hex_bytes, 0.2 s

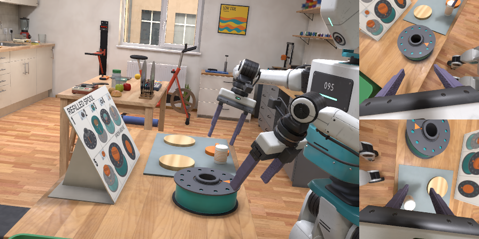R 181 367 1265, -28 95 -11, -96 -27 10, 72. L 218 367 889, -29 87 41, 82 0 57, 100. Camera 500, 2 24 97, 100 -9 0

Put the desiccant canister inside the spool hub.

5E17F17CF8E07E0C0C705800800800800800800377
